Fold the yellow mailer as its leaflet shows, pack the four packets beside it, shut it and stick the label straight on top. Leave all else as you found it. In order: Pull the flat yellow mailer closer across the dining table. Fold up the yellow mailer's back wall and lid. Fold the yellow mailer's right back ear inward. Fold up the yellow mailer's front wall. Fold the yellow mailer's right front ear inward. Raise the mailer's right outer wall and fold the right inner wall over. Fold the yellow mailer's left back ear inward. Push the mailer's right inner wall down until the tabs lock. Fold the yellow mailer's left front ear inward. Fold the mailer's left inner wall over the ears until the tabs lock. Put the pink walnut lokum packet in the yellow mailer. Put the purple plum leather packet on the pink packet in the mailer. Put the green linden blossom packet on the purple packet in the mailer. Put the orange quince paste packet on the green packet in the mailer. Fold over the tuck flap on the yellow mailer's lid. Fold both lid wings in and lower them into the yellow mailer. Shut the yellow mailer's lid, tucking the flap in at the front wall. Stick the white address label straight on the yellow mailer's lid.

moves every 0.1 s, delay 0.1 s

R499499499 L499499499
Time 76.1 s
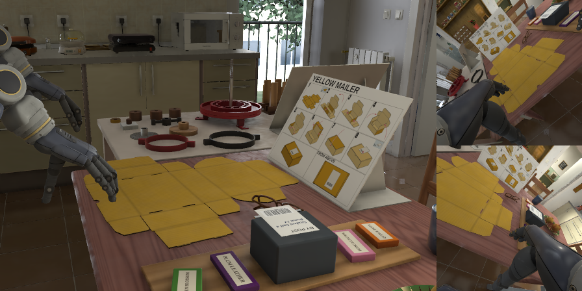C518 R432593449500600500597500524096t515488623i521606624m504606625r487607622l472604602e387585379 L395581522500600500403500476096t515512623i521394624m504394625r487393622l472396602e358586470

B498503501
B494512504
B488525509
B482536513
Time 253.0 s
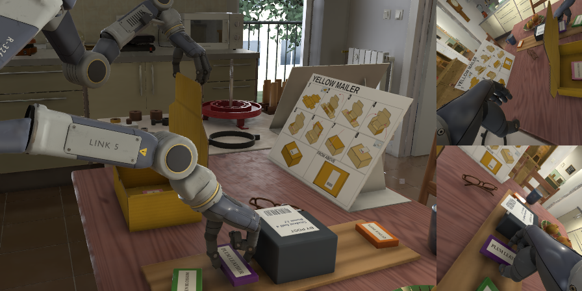C518 R504610425500600500594500534026t515518624i515574625m506544568r491540560l480540554e412542378 L477560575497600502412496548047t515484624i521422625m504422625r487422622l472420610e413547543

R499473499m500500497r499501497l500500498
R499486500
hold
Rm500501498r500501499l500501499
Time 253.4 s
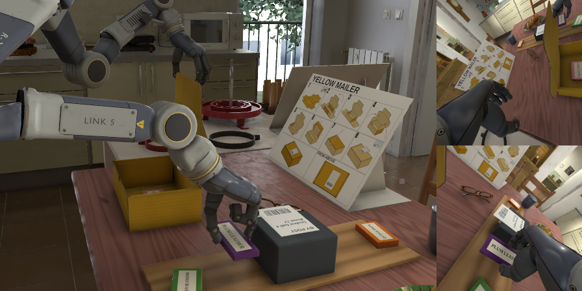C518 R503601425500600500594500534026t515518624i515574625m506544564r490540557l479540552e412541377 L477560575497600502412496548047t515484624i521422625m504422625r487422622l472420610e413547543

R500500499
R498491500
R495475503r500502499l500501499e499496496
R488468507
R479476514
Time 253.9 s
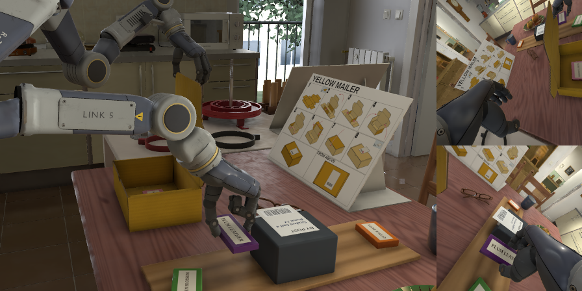C518 R502594426500600500594500534027t515518624i515574625m506545563r490542556l478541551e410539376 L477560575497600502412496548047t515484624i521422625m504422625r487422622l472420610e413547543

R469487520
R462495524
R459499528
R460500530500501500500e480490508
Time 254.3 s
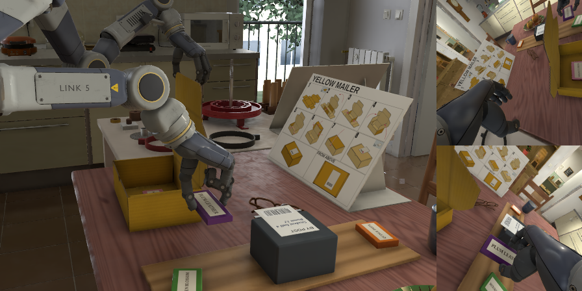C518 R488589436500600500594500533027t515518624i515574625m506545563r490543556l478542550e401534378 L477560575497600502412496548047t515484624i521422625m504422625r487422622l472420610e413547543

R462500531e483493510
R465499533
R471499536
R478500539
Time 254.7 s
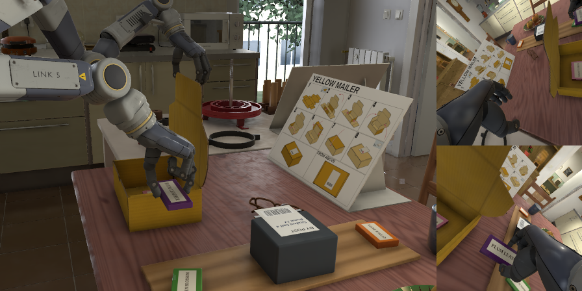C518 R472589450501600499595500532027t515518624i515574625m506545563r490543556l478542550e394533384 L477560575497600502412496548047t515484624i521422625m504422625r487422622l472420610e413547543

R483500542
R485500544
R486500546501500501500
R489500548
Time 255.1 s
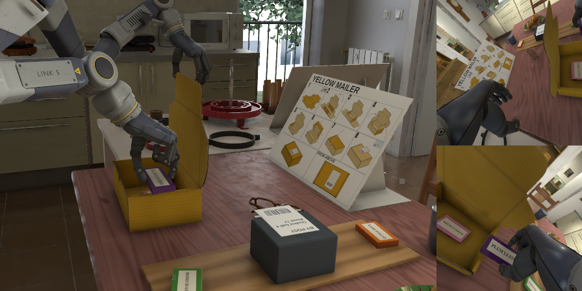C518 R465589469500600499595500532027t515518624i515574625m506545563r490543556l478542550e399543395 L477560575497600502412496548047t515484624i521422625m504422625r487422622l472420610e413547543

R492500548
R494501547501500500500
R495505543e526518534
R495511537e517511531
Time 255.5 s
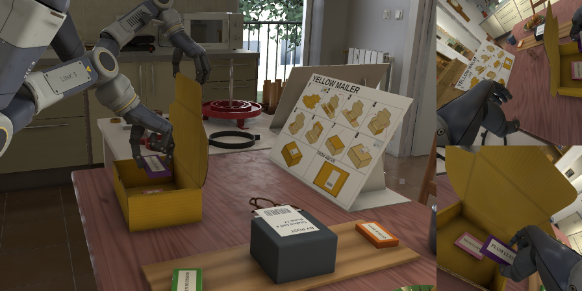C518 R462590490501600500595500531027t515518624i515574625m506545563r490543556l478542550e411554410 L477560575497600502412496548047t515484624i521422625m504422625r487422622l472420610e413547543

R495517531e509505525
R496524523501500500500e504502518
R496532516e503501512
R497540510e505502506
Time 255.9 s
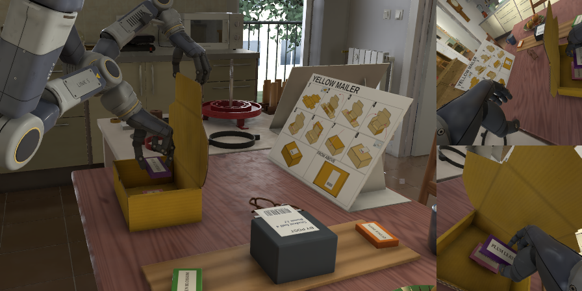C518 R461599503501600499595500531027t515518624i515574625m506545563r490543556l478542550e414555419 L477560575497600502412497548047t515484624i521422625m504422625r487422622l472420610e413547543

R499538505e506502503
R499528501e505502501
R499516499
R499508499
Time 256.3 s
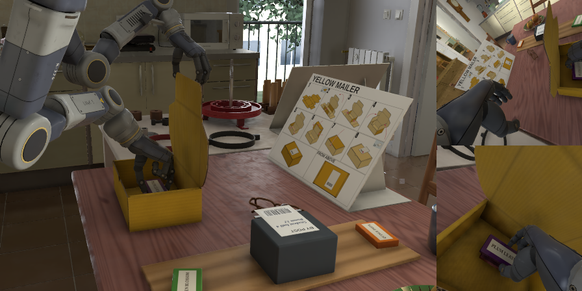C518 R461614505500600500595500531027t515518624i515574625m506545563r490543556l478542550e416556419 L477560575497600502412496548047t515484624i521422625m504422625r487422622l472420610e413547543

R499503499
hold
Rt501506499i501493499
Rt500501500i500499500
Rt500499500i500501500
Rt500497500i500503500
Rt500496500i500503500
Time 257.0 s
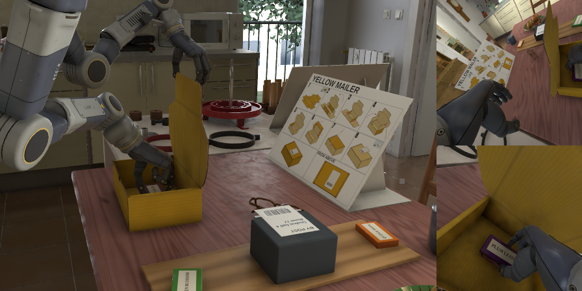C518 R461615505500600500595500531029t515517624i515576625m506545563r490543556l478542550e416556419 L477560575497600502412497548047t515484624i521422625m504422625r487422622l472420610e413547543

R500500499t500496500i500504500
Rm500499502r500499501l500499501
Rt500499500m500499505r500497503l501497503
Ri500501500m500498507r500498506l500499504
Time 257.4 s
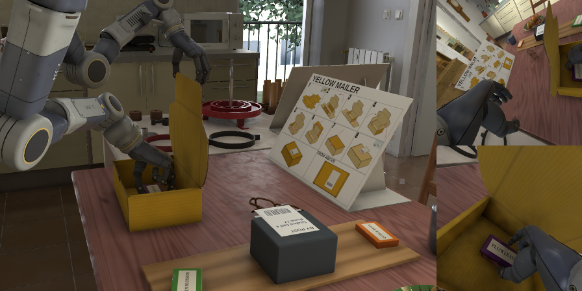C518 R461615505500600500595500531034t515513624i515580625m506544564r490542556l478541551e416556419 L477560575497600502412497548047t515484624i521422625m504422625r487422622l472420610e413547543

Rm500499507r500499504l500499503
Rm500500506r500500503l500500506
Rr500500502
Rm500501503
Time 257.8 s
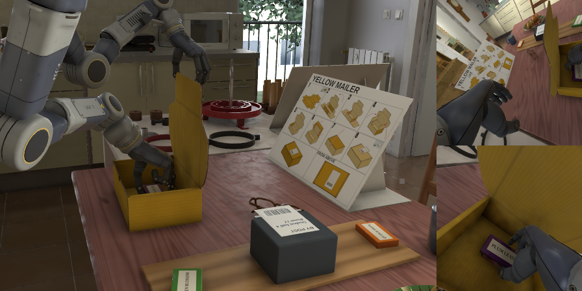C518 R461615505500600500595500531034t515513624i515580625m506543572r490540561l478539557e416556419 L477560575497600502412497548047t515484624i521422625m504422625r487422622l472420610e413547543

Rr500500502
Rm500500501r500500502l501500501
hold
Rr500500502
R500500498r500500502
hold
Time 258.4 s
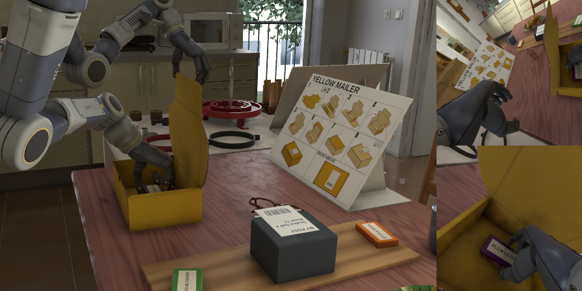C518 R461615505500600500595500531034t515513624i515580625m506544574r490540565l479539560e416556419 L477560575497600502412497548047t515484624i521422625m504422625r487422622l472420610e413547543

hold
hold
R500480498
R500461496i500501500
R501457491500501500500
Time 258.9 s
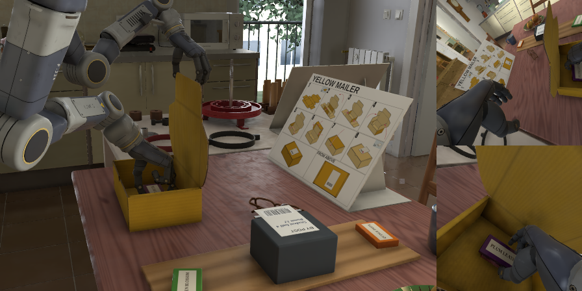C518 R461609505500600500595500531034t515513624i515580625m506544574r490540566l479539560e415555419 L477560575497600502412496548047t515484624i521422625m504422625r487422622l472420610e413547543

R503463485t500499500
R504471478500502500500
R506479472500503500500i500501500
R508486465500503500500
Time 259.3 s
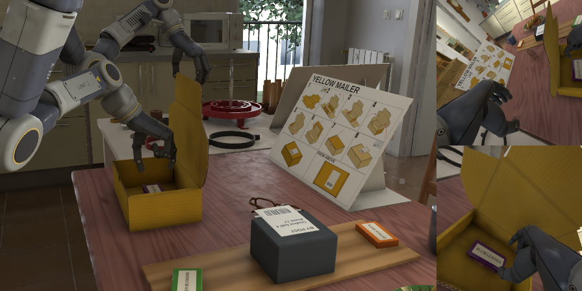C518 R462595497500600500596499529035t515512624i515581625m506544574r490540566l479539560e414555413 L477560575497600502412497548047t515484624i521422625m504422625r487422622l472420610e413547543

R509491460500503500500t500499500i500502500
R510495456499504500500
R511499453499505500500t500498500i500502500
R511500451499505500500
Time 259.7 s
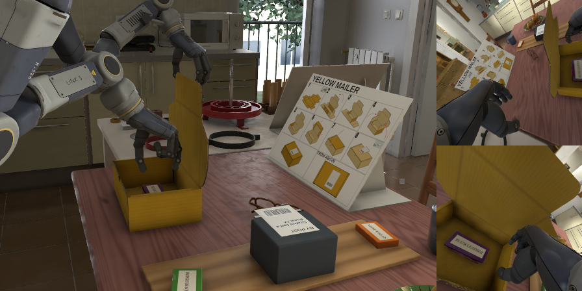C518 R467591480500600500597500524037t515511624i515583625m506544574r490540566l479539560e404548401 L477560575497600502412497548047t515484624i521422625m504422625r487422622l472420610e413547543

R512500450500505500500t500498500i500502500
R512500449500505500500i500501500
R512500447499505499500t500498500i500501500
R512500447499505499500i500501500
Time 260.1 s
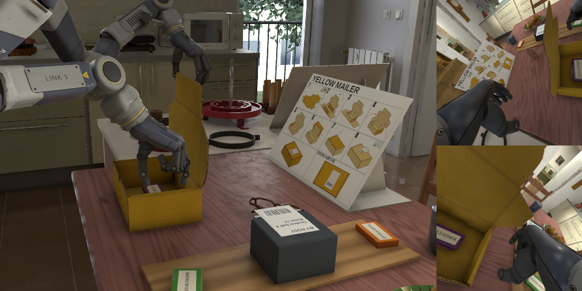C518 R472591458499600500599500517040t515509624i515584625m506544574r490540566l479539560e394537391 L477560575497600502412497548047t515484624i521422625m504422625r487422622l472420610e413547543

R512500448500505500500t500498500i500502500
R512500449500505500500
R512500449499505500500t500498500i500502500
R511500451499505500500t500499500
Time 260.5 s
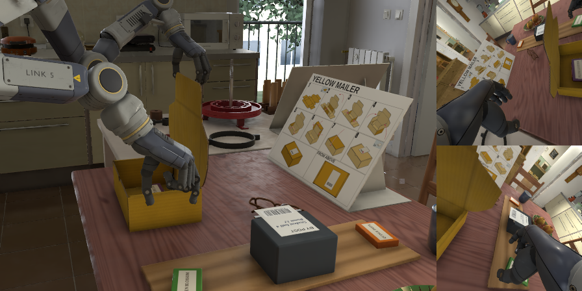C518 R477591435500600500600500510042t515508624i515586625m506544574r490540566l479539560e390526383 L477560575497600502412496548047t515484624i521422625m504422625r487422622l472420610e413547543

R510501454500504499500t500499500
R509505459500504499500
R508512464499504500500
R505525475
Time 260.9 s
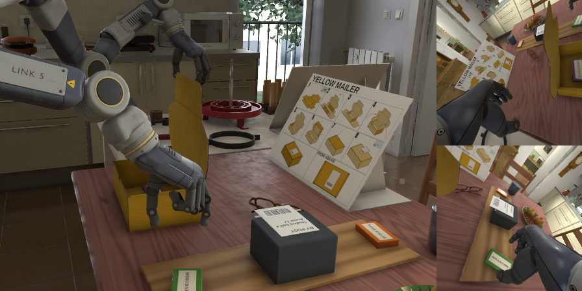C518 R482593416500600500600500503044t515507624i515587625m506544574r490540566l479539560e391520376 L477560575497600502412496548047t515484624i521422625m504422625r487422622l472420610e413547543

R502533486
R501522495
R499507498
R499500500e501500499
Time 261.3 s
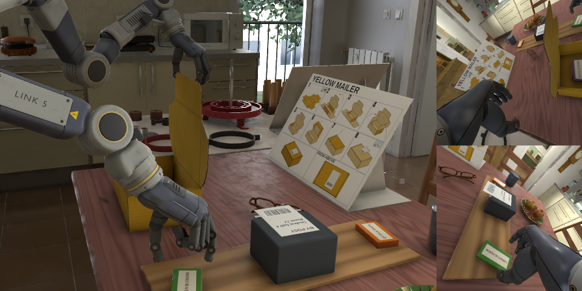C518 R483603411500600500600500502044t515507624i515587625m506544574r490540566l479539560e392523377 L477560575497600502412496548047t515484624i521422625m504422625r487422622l472420610e413547543

Re501500499
hold
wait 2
R499500500
hold
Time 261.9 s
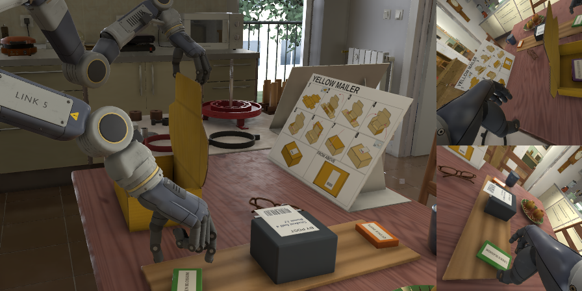C518 R483603411500600499600500502044t515507624i515587625m506544574r490540566l479539560e392523376 L477560575497600502412496548047t515484624i521422625m504422625r487422622l472420610e413547543

R499500500
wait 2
R500513501
R501526501501501500500
R501528501
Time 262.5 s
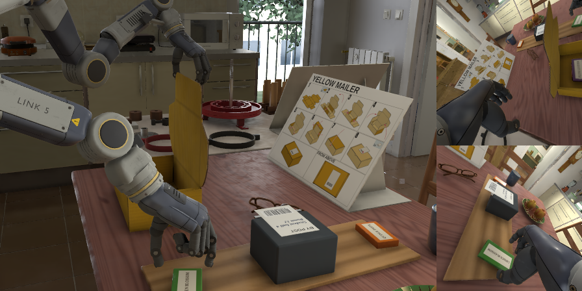C518 R483609412500600500600500502044t515507624i515587625m506544574r490540566l479539560e393526379 L477560575497600502412496548047t515484624i521422625m504422625r487422622l472420610e413547543

R501524501
R500516500
R499509499
R499504499
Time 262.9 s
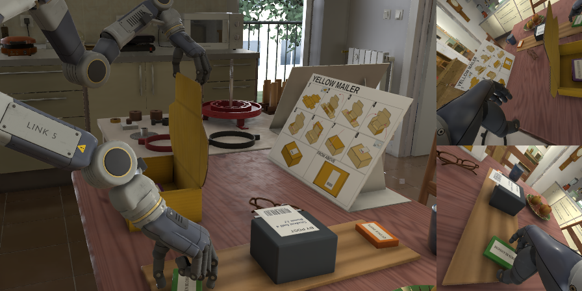C518 R484617412500600500600500501044t515506624i515587625m506544574r490540566l479539560e394530382 L477560575497600502412496548047t515484624i521422625m504422625r487422622l472420610e413547543

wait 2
Rt500504500i500496500
Rt500505500i500495500
Ri500495500
Rt500504500i500495500
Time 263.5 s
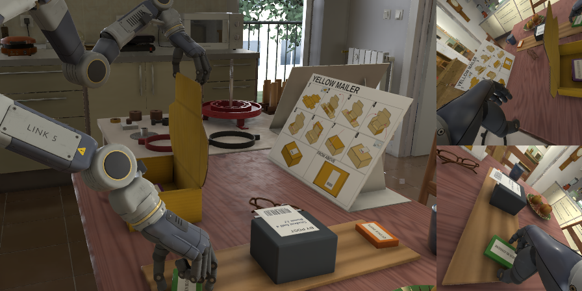C518 R484617412500600500600500501039t515510624i515583625m506544574r490540566l479539560e394530382 L477560575497600502412496548047t515484624i521422625m504422625r487422622l472420610e413547543

Rt500504500i500495500
Ri500495500
Rt500504500i500495500
Rt500504500i500495500
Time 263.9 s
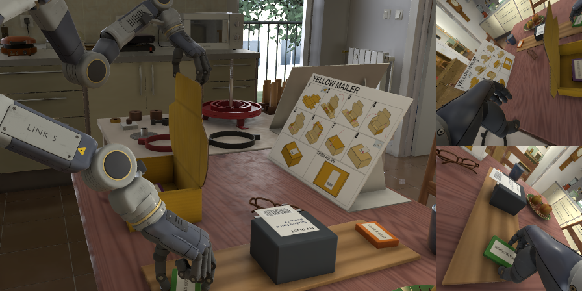C518 R484617412500600500600500501032t515514624i515578625m506544574r490540566l479539560e394530382 L477560575497600502412496548047t515484624i521422625m504422625r487422622l472420610e413547543

Rt500501500i500498500
Rt501505499i501494499m500500499r500500499l500500499
Rt501510499i501490499m500500497r500500497l500500497
Rt501512499i502489499
R499499500t500513498i501488498m500500497r500500497
R499495500i501488498m500500497r500500497l501500498
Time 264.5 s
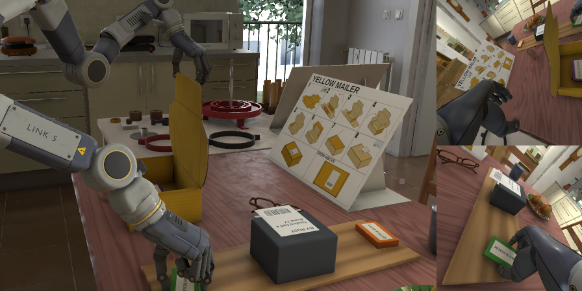C518 R484617412500600500600500501029t515515624i515576626m506544571r491540563l479539557e394530382 L477560575497600502412496548047t515484624i521422625m504422625r487422622l472420610e413547543

R499490499m500500497l501501498
R500481499t501512499m500500497r500500497l501501498e499491491
R500474500m500500497r499500497l500500498e498488488
R499469500e497486488
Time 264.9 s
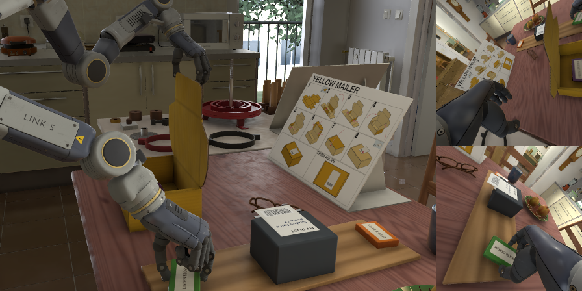C518 R484609412500600500600500501029t515515624i515575625m506544567r491540560l479540554e393527379 L477560575497600502412496548047t515484624i521422625m504422625r487422622l472420610e413547543

R499469499m500500497r500501497l500500498e497486490
R499481499e499491494
R499494500e500497497
Rm500501498r499501499l500501499
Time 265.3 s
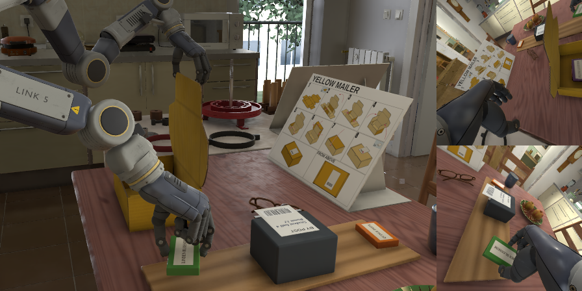C518 R484601412500600500600500501029t515515624i515575625m506544565r491541557l479540552e392523376 L477560575497600502412496548047t515484624i521422625m504422625r487422622l472420610e413547543

hold
R500497500
R499482503r500502499l500501499
R497468509500499499500
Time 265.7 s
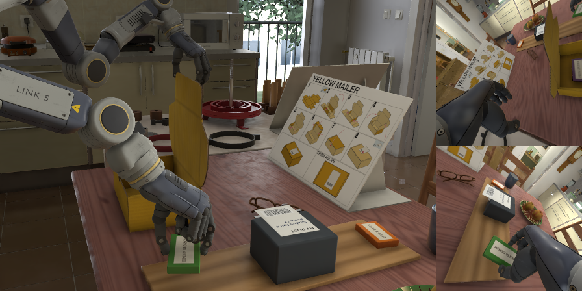C518 R484597413500600500600500501030t515515624i515575625m506545563r490542556l478541552e392522375 L477560575497600502412496548047t515484624i521422625m504422625r487422622l472420610e413547543

R493472520500498500500
R491483532500497500500
R490492540500496500500e499515516
R489497544500495500500e502519516
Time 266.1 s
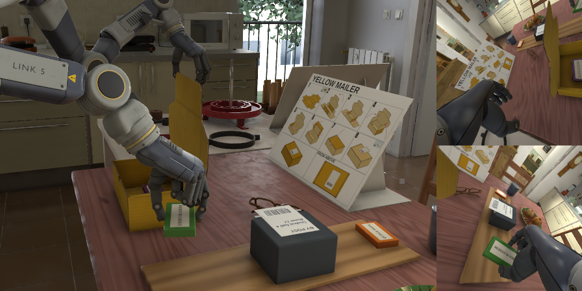C518 R480589426500600500600500506030t515515624i515575625m506545563r490543556l478542551e390524380 L477560575497600502412496548047t515484624i521422625m504422625r487422622l472420610e413547543

R487500548500495500500e504521518
R486500550500495500500
R486500551501495500500
R486500552501495500500
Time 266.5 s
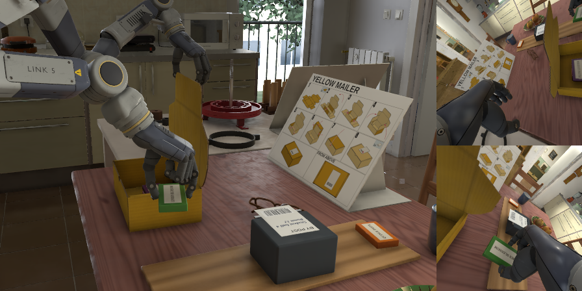C518 R475589448500600500599500513030t515515624i515575625m506545563r490543556l478542551e393533388 L477560575497600502412496548047t515484624i521422625m504422625r487422622l472420610e413547543

R486500553500495500500
R486499553500495501500
R486499552501495501500
R486500551501495501500
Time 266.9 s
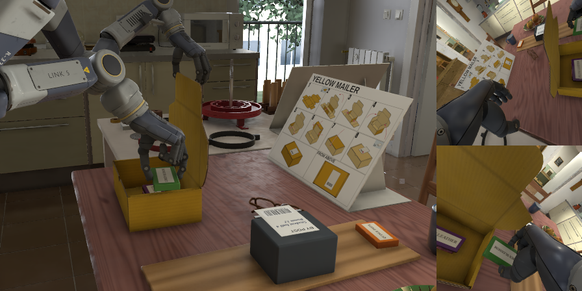C518 R469589471500600499598500520030t515515624i515575625m506545563r490543556l478542551e402546399 L477560575497600502412496548047t515484624i521422625m504422625r487422622l472420610e413547543

R487500549501495500500
R488500546501495500500
R488503541501495501500
R489507537501496501500
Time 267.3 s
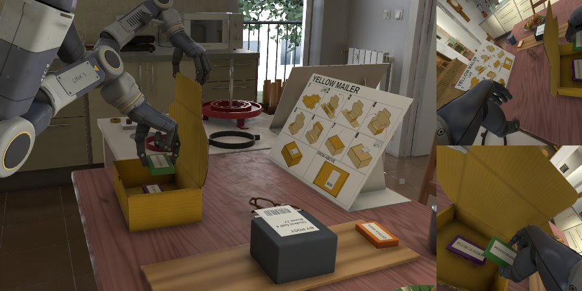C518 R464589492500600499596500527030t515515624i515575625m506545563r490543556l478542551e418556410 L477560575497600502412496548047t515484624i521422625m504422625r487422622l472420610e413547543

R491513531501497500500
R493520525501497500500
R493529519
R495539512501498501500
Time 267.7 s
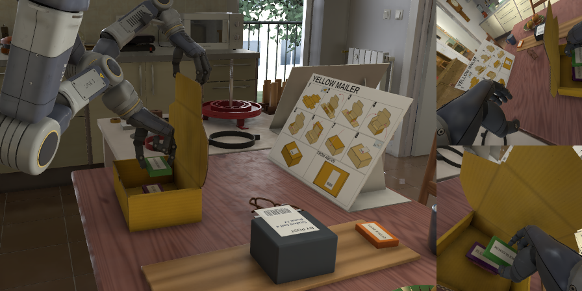C518 R462599503501600499595500530030t515515624i515575625m506545563r490543556l478542551e420557418 L477560575497600502412496548047t515484624i521422625m504422625r487422622l472420610e413547543

R497536506
R499527501
R500516499
R499507499
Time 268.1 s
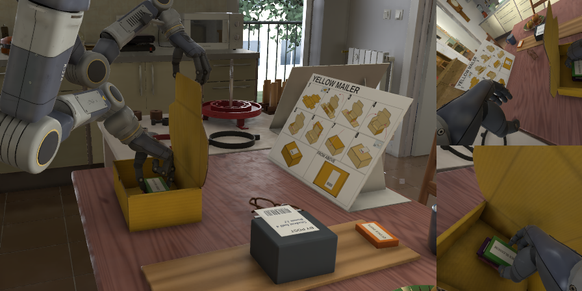C518 R461612505500600500595500531030t515515624i515575625m506545563r490543556l478542551e421557418 L477560575497600502412496548047t515484624i521422625m504422625r487422622l472420610e413547543

R499502499
Rt501511498i501489498
Rt500505500i500495500
Rt500499500i500501500
Rt500498500i500502500
Rt500497500i500503500
Rt500496500i500503500
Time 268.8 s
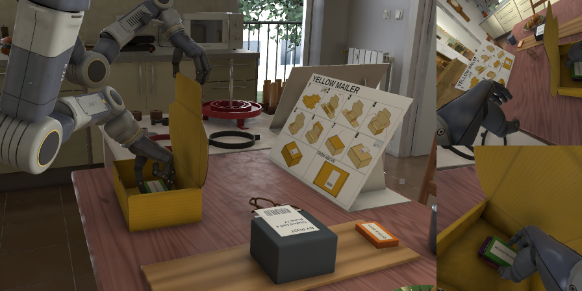C518 R461612505500600500595500531033t515513624i514578625m506545563r490543556l478542551e421557418 L477560575497600502412497548047t515484624i521422625m504422625r487422622l472420610e413547543

Rt500496500i500505500m500499504r500499502l500499501
Rt500498500m500500506r500498506l501498505
Rm500500506r500499504l500499503
Rm500500506r500497504l501498506
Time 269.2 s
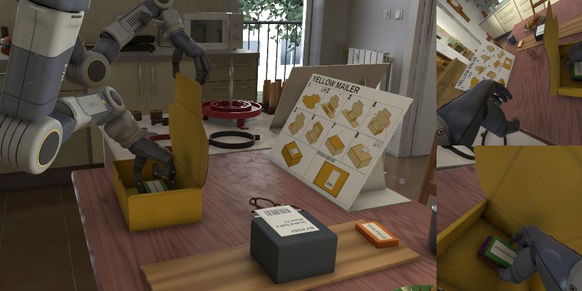C518 R461612505500600500595500531038t515510624i514583625m506544568r490541560l478540554e421557418 L477560575497600502412497548047t515484624i521422625m504422625r487422622l472420610e413547543

Rm500499505r500498504
Rm500499504
Rl500500502
Rm500500501r500500502
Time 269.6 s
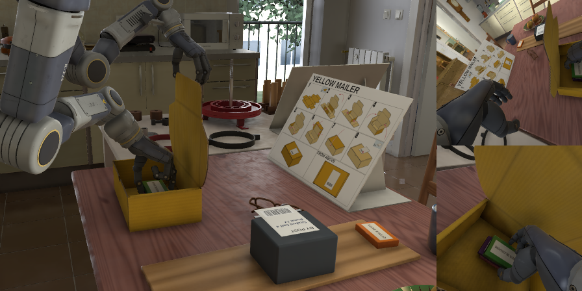C518 R461612505500600500595500531038t515510624i514583625m506543574r490539565l478539559e421557418 L477560575497600502412497548047t515484624i521422625m504422625r487422622l472420610e413547543

Rl500500501
Rr500501501
Rr500501501
hold
R500500498
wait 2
R500480497e503501498
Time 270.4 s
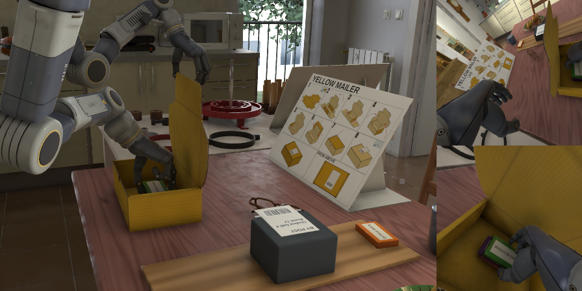C518 R461612505500600500595500531038t515510624i514583625m506543574r490540566l478539559e421557418 L477560575497600502412497548047t515484624i521422625m504422625r487422622l472420610e413547543

R500461494
R500459489
R500467483
R502476475500501500500e498499482
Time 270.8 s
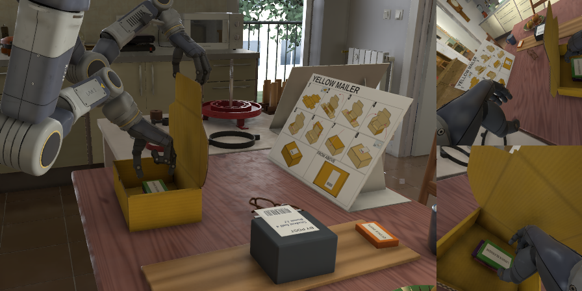C518 R461598502500600500595500531038t515510624i514583625m506543574r490540566l478539559e423558415 L477560575497600502412497548047t515484624i521422625m504422625r487422622l472420610e413547543

R503483469e483493477
R502490461e470486471
R503495455500501500500
R506499452
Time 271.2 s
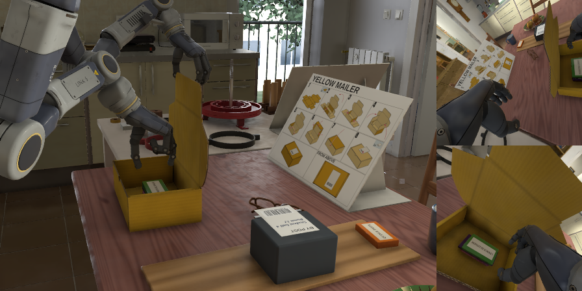C518 R462591487499600501595500530038t515510624i514583625m506543574r490540566l478539559e411552402 L477560575497600502412497548047t515484624i521422625m504422625r487422622l472420610e413547543

R510500452499501499500i500501500
R513501454499501499500
R516501458t500499500
R518500464500501500500
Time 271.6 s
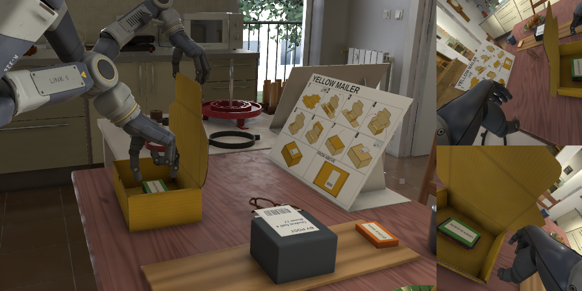C518 R467591467500600500596500529038t515510624i514584625m506543574r490540566l478539559e401541390 L477560575497600502412497548047t515484624i521422625m504422625r487422622l472420610e413547543

R519499469500502500500
R524500476
R531500483
R539500489500501499500
